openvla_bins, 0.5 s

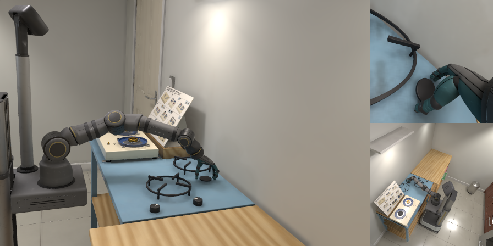R 94 244 1504, -7 97 24, 98 2 21, 68, tips 13 -1 104, 18 80 106, 3 80 105. Base. Camera 605, 7 -97 -24

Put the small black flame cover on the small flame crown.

128 130 129 128 128 128 183 128 131 128 128 125 128 128 123 128 128 128 128
